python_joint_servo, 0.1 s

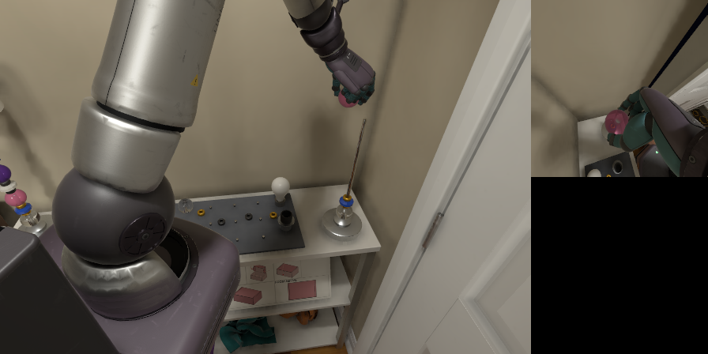R joints 27 31 18 93 126 -46 -47, 602 -202 441, 44 9 -89, -17 -97 -17, 27, tips 15 18 124, 15 74 125, 6 44 63, -10 42 56, -22 41 51. Torso joints 854. Base. Camera -117 -219 765, 74 23 -64, 30 -95 0
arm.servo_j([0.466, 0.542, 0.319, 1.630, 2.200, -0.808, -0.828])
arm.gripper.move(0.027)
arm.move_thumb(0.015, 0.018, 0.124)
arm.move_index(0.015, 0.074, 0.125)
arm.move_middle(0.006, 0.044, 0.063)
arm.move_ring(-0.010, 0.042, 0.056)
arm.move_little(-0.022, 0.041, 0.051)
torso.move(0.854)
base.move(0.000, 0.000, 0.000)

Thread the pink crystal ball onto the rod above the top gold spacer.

arm.servo_j([0.541, 0.577, 0.307, 1.598, 2.198, -0.756, -0.898])
arm.gripper.move(0.012)
arm.move_thumb(0.016, 0.032, 0.122)
arm.move_index(0.017, 0.059, 0.123)
arm.move_ring(-0.011, 0.042, 0.056)
arm.move_little(-0.021, 0.041, 0.052)
